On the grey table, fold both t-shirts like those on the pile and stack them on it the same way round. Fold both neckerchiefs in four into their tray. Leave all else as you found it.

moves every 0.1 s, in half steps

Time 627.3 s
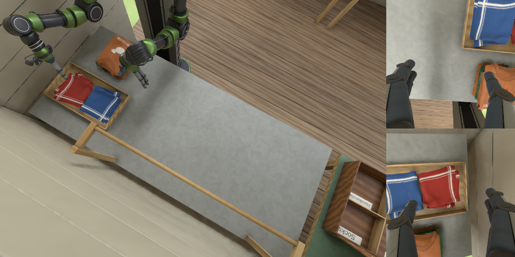C576 R330732385474596488414482548126t500425646i512574647m488574647e376713465 L434730376493599488413500549126t500575645i512426646m488426646e490714443

B448500501
B440500501
B435500501
B434500500
B436500501
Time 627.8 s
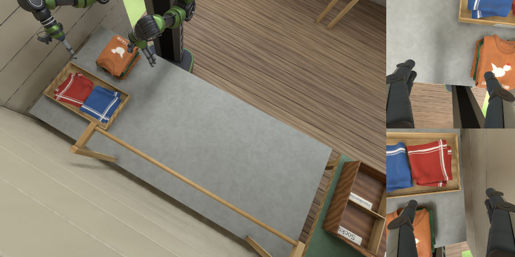C576 R339730417473596487414482548126t500425646i512574647m488574647e384713494 L442729407493599488413500549126t500575645i512426646m488426646e497714472

B442500501
B450500501
B460500500
B473500500
B487500500
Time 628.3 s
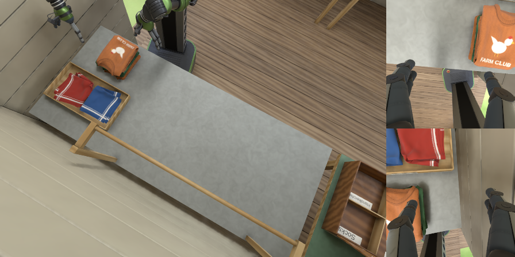C576 R345730440473596487414483548126t500425646i512574647m488574647e389713517 L448729431493599487413500549126t500575645i512426646m488426646e503714495

hold
hold
hold
hold
hold
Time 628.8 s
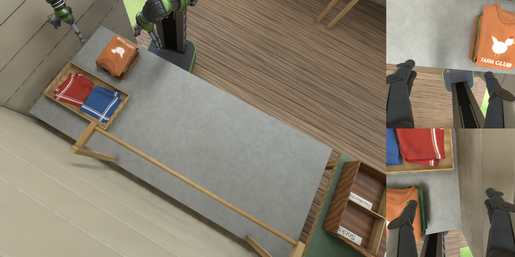C576 R344731438474596488414482548126t500425646i512574647m488574647e390713517 L448730429493599488413500549126t500575645i512426646m488426646e503714496

hold
hold
hold
hold
hold
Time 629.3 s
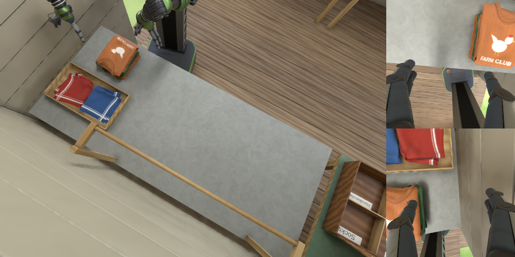C576 R345731440474596488414482548126t500425646i512574647m488574647e390713518 L448729430493599488413500549126t500575645i512426646m488426646e503714496

hold
hold
hold
hold
hold
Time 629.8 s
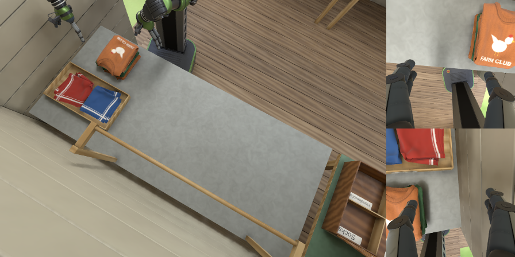C576 R345731440474596488414482548126t500425646i512574647m488574647e390713518 L448729431493599488413500549126t500575645i512426646m488426646e503714496

hold
hold
hold
hold
hold
